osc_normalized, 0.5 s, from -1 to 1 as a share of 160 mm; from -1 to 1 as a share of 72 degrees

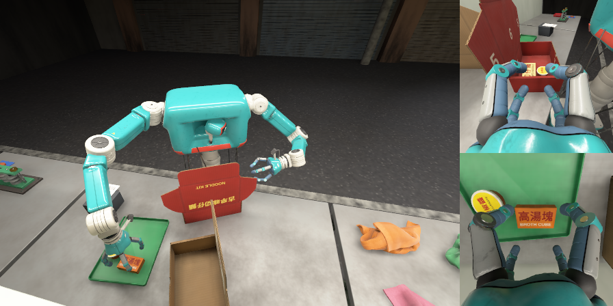R 597 -388 862, 2 1 -100, 93 37 2, 92, tips 0 -52 123, 54 0 123, 0 54 123, -54 0 123. L 365 170 951, 1 -98 -21, -71 -16 68, 44, tips 0 28 123, 29 0 123, 0 -29 123, -29 0 123. Base. Camera 1025 -80 1619, -77 16 -62, 21 98 -1

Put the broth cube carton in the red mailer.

[0.004, 0.006, -0.281, 0.000, 0.000, 0.000, -0.26, 0.000, 0.001, 0.004, -0.039, 0.000, 0.000, 0.000, -0.040, 0.000, 0.040, 0.000, 0.000, 0.000, 0.000, 0.000, 0.000, 0.000, 0.000, 0.32, 0.000, 0.000, 0.000, 0.000, 0.000, 0.000, 0.000, 0.000, 0.000, 0.000, 0.000, 0.000, 0.000, 0.000, 0.000]
